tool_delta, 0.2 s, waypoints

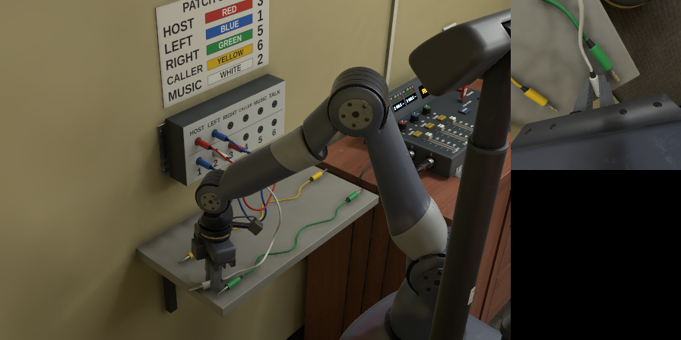R -91 939 1053, -7 100 -3, 45 1 -90, 13. Camera 953, 0 53 85, 100 0 0

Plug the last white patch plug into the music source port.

R500500494500500499487
